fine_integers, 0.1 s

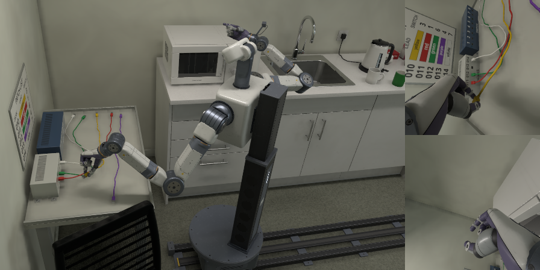R 341 -406 573, 62 69 37, 77 -63 -12, 14, tips 15 26 125, 16 67 125, 6 44 75, -10 40 66, -21 39 59. L 499 582 121, 8 50 -86, -99 17 0, 1, tips 18 -36 125, 16 -59 125, 7 -45 63, -10 -42 56, -22 -42 50. Base. Camera -519 1539 1303, 36 -74 -57, -87 -49 8
34070,-40640,57338,-13383,-5024,-18660,1440,1469,2598,12457,1552,6706,12512,633,4370,7472,-987,4003,6627,-2072,3893,5943,49874,58216,12076,-17399,20648,4740,124,1822,-3552,12453,1562,-5870,12542,650,-4484,6257,-1006,-4248,5575,-2195,-4205,5047,0,0,0

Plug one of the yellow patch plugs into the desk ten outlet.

34062,-40645,57337,-13384,-5020,-18660,1434,1479,2565,12463,1530,6742,12515,629,4365,7476,-994,4010,6648,-2039,3893,5938,52260,59397,12275,-15425,21876,4103,0,1967,-6033,11453,2005,-3489,11469,646,-4488,6252,-1058,-4203,5627,-2156,-4207,5033,0,1,0
